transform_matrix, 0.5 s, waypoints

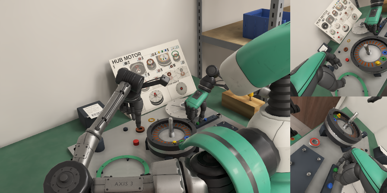R 526 -177 41, 0 -1 -100, 1 100 -1, 10, tips 15 30 125, 15 65 125, 7 44 74, -10 40 66, -22 39 59. L 469 147 215, -1 1 -100, -91 41 1, 36, tips 15 -21 124, 24 -73 125, 6 -72 125, -10 -40 66, -21 -39 60. Base. Camera -269 554 742, 76 -46 -46, -56 -83 -9
right matrix: -1.000 0.010 0.000 0.526 0.010 1.000 -0.006 -0.177 0.000 -0.006 -1.000 0.041; gripper: 0.010; thumb: 0.015 0.030 0.125; index: 0.015 0.065 0.125; middle: 0.007 0.044 0.074; ring: -0.010 0.040 0.066; little: -0.022 0.039 0.059
left matrix: -0.413 -0.911 -0.013 0.469 -0.911 0.413 0.007 0.147 -0.001 0.015 -1.000 0.215; gripper: 0.036; thumb: 0.015 -0.021 0.124; index: 0.024 -0.073 0.125; middle: 0.006 -0.072 0.125; ring: -0.010 -0.040 0.066; little: -0.021 -0.039 0.060
base: 0.000 0.000 0.000

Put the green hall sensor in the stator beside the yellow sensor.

right matrix: -1.000 0.010 -0.004 0.526 0.010 1.000 -0.003 -0.177 0.004 -0.003 -1.000 0.037; gripper: 0.003; thumb: 0.015 0.036 0.125; index: 0.015 0.062 0.126; middle: 0.006 0.044 0.074; ring: -0.010 0.040 0.065
left matrix: -0.413 -0.911 -0.013 0.469 -0.911 0.412 0.007 0.146 -0.001 0.015 -1.000 0.215; middle: 0.006 -0.072 0.126
